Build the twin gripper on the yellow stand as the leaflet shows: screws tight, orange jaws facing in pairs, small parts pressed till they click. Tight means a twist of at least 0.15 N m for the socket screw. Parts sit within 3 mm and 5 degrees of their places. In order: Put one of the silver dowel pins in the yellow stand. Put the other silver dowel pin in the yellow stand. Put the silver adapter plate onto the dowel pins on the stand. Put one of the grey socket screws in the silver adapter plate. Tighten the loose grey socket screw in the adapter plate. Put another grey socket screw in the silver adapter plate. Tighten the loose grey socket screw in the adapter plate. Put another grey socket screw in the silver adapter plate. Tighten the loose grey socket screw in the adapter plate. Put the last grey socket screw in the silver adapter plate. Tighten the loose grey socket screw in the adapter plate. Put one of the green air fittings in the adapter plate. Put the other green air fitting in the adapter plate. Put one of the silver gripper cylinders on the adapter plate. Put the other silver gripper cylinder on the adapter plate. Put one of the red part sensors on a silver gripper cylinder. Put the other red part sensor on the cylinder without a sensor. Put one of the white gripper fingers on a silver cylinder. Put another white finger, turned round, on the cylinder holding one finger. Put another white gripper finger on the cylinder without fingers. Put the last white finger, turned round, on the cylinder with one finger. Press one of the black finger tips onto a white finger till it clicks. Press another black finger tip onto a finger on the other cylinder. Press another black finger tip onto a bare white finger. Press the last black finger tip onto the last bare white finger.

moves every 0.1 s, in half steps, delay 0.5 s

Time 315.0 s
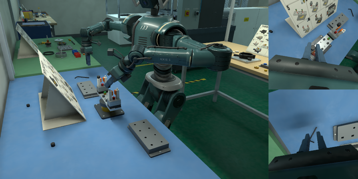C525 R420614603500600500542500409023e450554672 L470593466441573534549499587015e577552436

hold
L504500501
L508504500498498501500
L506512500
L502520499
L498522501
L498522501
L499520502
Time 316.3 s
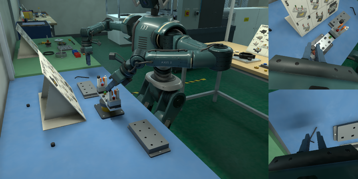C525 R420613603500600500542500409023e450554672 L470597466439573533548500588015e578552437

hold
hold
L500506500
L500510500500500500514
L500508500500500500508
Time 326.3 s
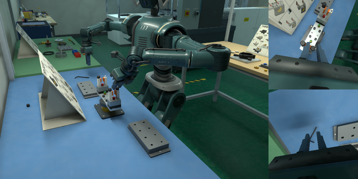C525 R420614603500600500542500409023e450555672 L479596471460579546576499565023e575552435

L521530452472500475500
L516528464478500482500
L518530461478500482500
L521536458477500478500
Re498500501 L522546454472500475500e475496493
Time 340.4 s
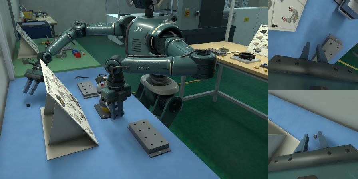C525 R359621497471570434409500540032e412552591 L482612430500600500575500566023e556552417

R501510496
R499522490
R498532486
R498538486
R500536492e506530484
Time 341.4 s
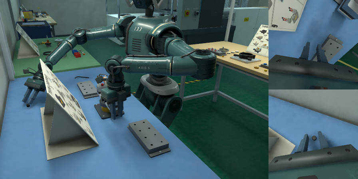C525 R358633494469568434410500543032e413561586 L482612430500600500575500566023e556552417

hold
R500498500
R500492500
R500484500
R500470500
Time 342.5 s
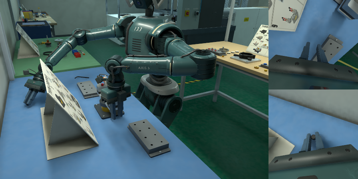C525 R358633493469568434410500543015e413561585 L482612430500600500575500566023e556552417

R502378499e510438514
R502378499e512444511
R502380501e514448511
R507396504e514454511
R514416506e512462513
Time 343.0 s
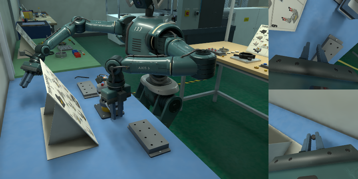C525 R358608494468568434410500543015e413542590 L482612430500600500575500566023e556552417

R519450507e511472516
R524476510500498500500e508480519
R539492511500494500500e507484529
R557496516500486500500e508484539
R586494516500476500500e509488550
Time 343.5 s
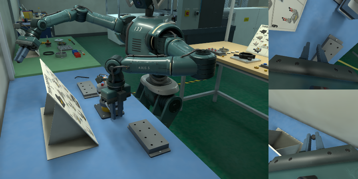C525 R359572494468568434410500543015e416526593 L482612430500600500575500566023e556552417

R611492517499466498500e506498557
R624490515499458498500e506506555
R628488516500456500500e504510549
R630488517502454499500e504512541
R632488517502452499500e503512530
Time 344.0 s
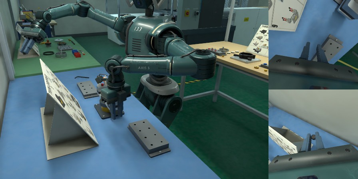C525 R367565496470568433408499540015e419520600 L482612430500600500575500566023e556552417

R632486515499450498500e500514521
R634486514499448498500e497514511
R633486512502446499500e493514496
R633486512502442499500e490512482
R630490509499440498500e489508470
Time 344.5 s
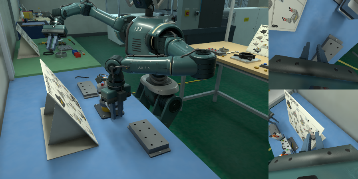C525 R401562501498568427400499502015e421521614 L482612430500600500575500566023e556552417

R626498508499442498500
R602518507499452498500
R575540507499464498500
R543560504500478500500
R521570500500490500500e490526486
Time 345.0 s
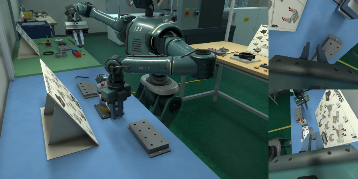C525 R434558505528569433408499460015e420524616 L482612430500600500575500566023e556552417

R508574500e491528492
R500576500e492530494
R498578501e493530496
R498574501e494530493
R500560500
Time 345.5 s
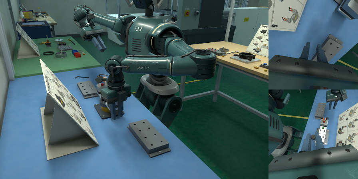C525 R461565507555568452434499425015e416529607 L482612430500600500575500566023e556552417

R500544500
R498522501
hold
R500500500
hold
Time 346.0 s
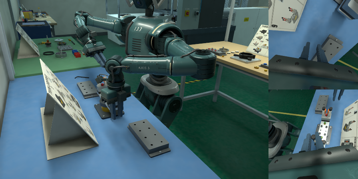C525 R462586507556568452435500424015e414538605 L482612430500600500575500566023e556552417

hold
hold
R500510500
R502522499
R502526499
R500522500
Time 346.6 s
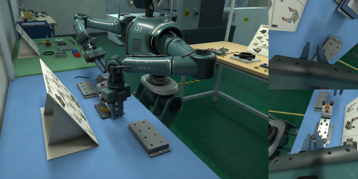C525 R462591507556568452435500424015e413541605 L482612430500600500575500566023e556552417

R502520499
R502522499
R502520499
R500512500
R499502502e502492493
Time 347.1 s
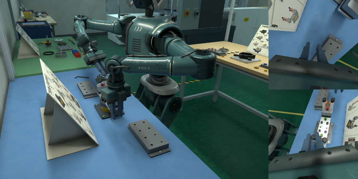C525 R463596507556568452435500424015e413543604 L482612430500600500575500566023e556552417

R499494502e501490498
Re501492498
R500494500
R500498500
R500498500500498500500
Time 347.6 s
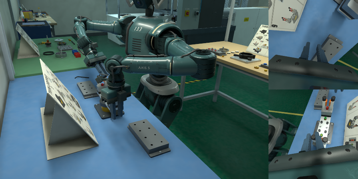C525 R463597507556567452435499424015e413544604 L482612430500600500575500566023e556552417

hold
hold
R498506501
R498510501500500500515
R498508501500500500508
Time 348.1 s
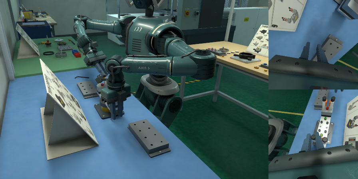C525 R463596507556568453435500424015e413543604 L482612430500600500575500566023e556553417

hold
hold
hold
R500494500
R502486499
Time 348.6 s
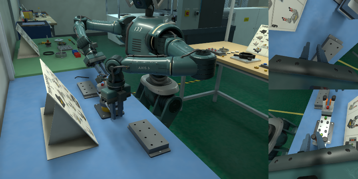C525 R463597507556568453436500423020e413544604 L482612430500600500575500566023e556553417

R502478499
R499474502
R491472513503500503500
R482474530506500507500e508470527
R465486556510500512500e513468550
R449504580516500518500e518474568
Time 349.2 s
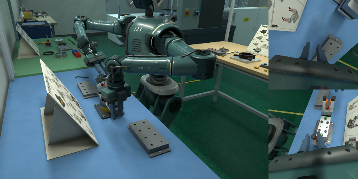C525 R463596507556568453436500423023e413543604 L482612430500600500575500566023e556553417

R437516598519500521500e524482574
R433524604520500523500e528490579
R433528604520500525500e531494574
R432530606522500525500e533500576
R432528606522500525500e535506569
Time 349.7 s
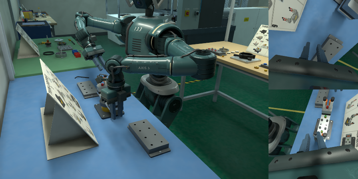C525 R460590512554571455436500423023e415537611 L482612430500600500575500566023e556552417

R432528606522498525500e536512564
R432528606522498525500e539512561
R430526607522500525500e541516559
R432526606522500525500e542520556
R431528604521500523500
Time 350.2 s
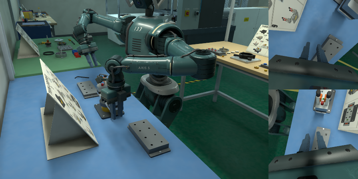C525 R441596542534589470435500424023e423535632 L482612430500600500575500566023e556552417

R442532591518500520500
R453536573515500516500
R468538547510500514500
R483534526
R493520511503500503500
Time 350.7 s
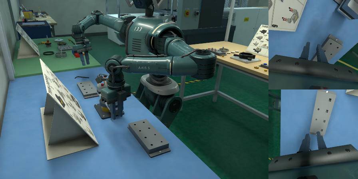C525 R422603571513598488436499424023e434539649 L482612430500600500575500566023e556552417

hold
hold
hold
hold
B501502502
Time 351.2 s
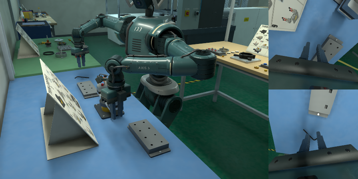C525 R411612587501600499436500424023e440545656 L482612430500600500575500566023e556553417

B502504502
hold
hold
hold
hold
hold
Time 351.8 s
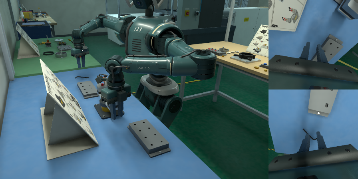C525 R411613588500600500435500424023e440545655 L482612430500600500575500566023e556553417

R496500487500488508521
R491500471502472520500
R486498452501458531500
R482498439499448538500
R481498430494442542500
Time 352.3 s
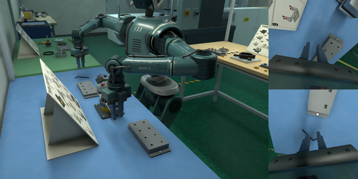C525 R411613586500600500436500423023e440545654 L483612429500600500575500566023e557553416

R483496428489442541500
R484496425485440540500e492500494
R486494425480440537500
R488494424475442535500
R490494424472442533500
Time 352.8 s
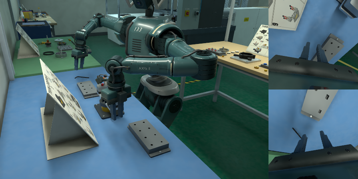C525 R408613576479598497462489408044e435544650 L483612429500600500575500566023e557553416

R492492423467442531500
R494492423464442525500
R496490424463440522500
R497490426460440518500
R499490427458442513500
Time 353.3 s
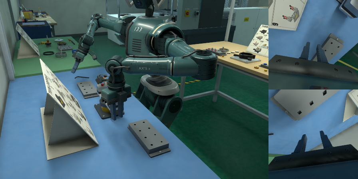C525 R404612556456582464523471407044e433545648 L483612429500600500575500566023e557553416

R502488429458442506500
R502490430457440502500
R503494434456442499500
R506498436457442494500
R505504440460444491500
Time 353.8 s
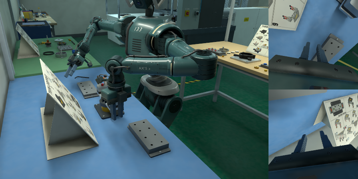C525 R403609536470556423570459442044e431550646 L483612429500600500575500566023e557553416

R506512458471460492500
R504520478484478494500
R502514491493492498500
R499504498498498499500
hold
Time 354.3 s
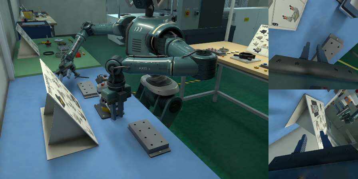C525 R404608517518520404587451506044e418557625 L483612429500600500575500566023e557553416

hold
hold
R504498486
R511498474
R517500466
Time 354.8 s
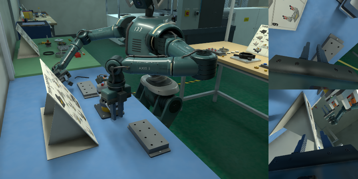C525 R405611510544500410578450538044e415567609 L483612429500600500575500566023e557553416

R518500463
R515500466e498500480
R512500471e499498482
R507500483e498498488
R503500495501500498500
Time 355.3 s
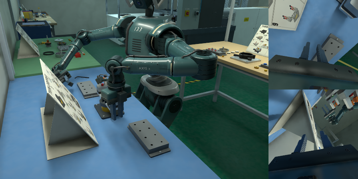C525 R407611506544500410578450538044e415567608 L483612429500600500575500566023e557553416

hold
R500500500500500500460
R500500500500500500460
R500500500500500500460
hold
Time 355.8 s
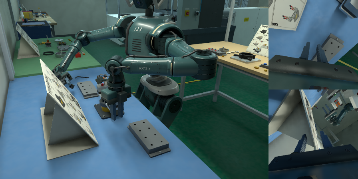C525 R410611499544500410578450538044e414567603 L483612429500600500575500566023e557552416

hold
hold
hold
hold
R499500502
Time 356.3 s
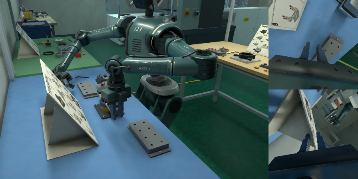C525 R410611499544500410578449538017e414567603 L483612429500600500575500566023e557552416

R494500508
R491500517
R484500532
R478500544
R469500555
R466498562
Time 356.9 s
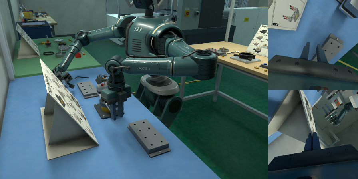C525 R410611499544500410578449537003e414567603 L483612429500600500575500566023e557552416

R466498567e506488534
R464498567e504492528
R462498568e506494525
R464498567e508498527
R466498567e507498523
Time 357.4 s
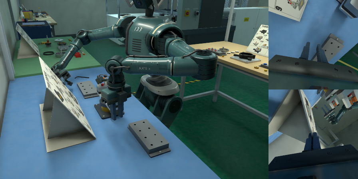C525 R404611511544500410577449538003e415566609 L483612429500600500575500566023e557552416

R467500564498502501500e505502517
R469498557
R474498547
R481498535
R488498522
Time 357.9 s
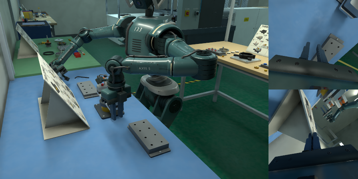C525 R394611529544501410577449538003e416565616 L483612429500600500575500566023e557553416

R495498512
hold
R500500500
hold
hold
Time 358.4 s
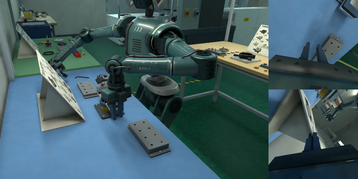C525 R387611542543501410578449537003e417566620 L483612429500600500575500566023e557553416

hold
R499498498500500500523
hold
R502500499
hold
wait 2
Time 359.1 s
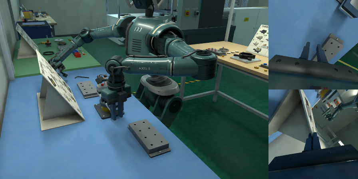C525 R387611543543501410578449537003e417566620 L483612429500600500575500566023e557553416

R496500507
R490500522
R480500539
R474500554
R472488559498500501540
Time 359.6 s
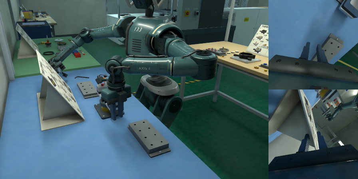C525 R387611543543501410578449537026e417566620 L483612429500600500575500566023e557553416

R473466556498500501540e500488506
R477446549500500500540
R479432542500500500535
R485438534
R488452524
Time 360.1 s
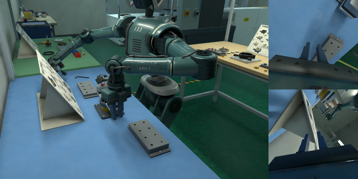C525 R382610553543501410578449537026e418567621 L483612429500600500575500566023e557553416

R494472514
R498490507
hold
hold
R499500498
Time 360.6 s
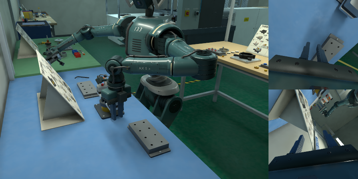C525 R377597564543500410578450537062e419561625 L483612429500600500575500566023e557553416

hold
hold
hold
hold
hold
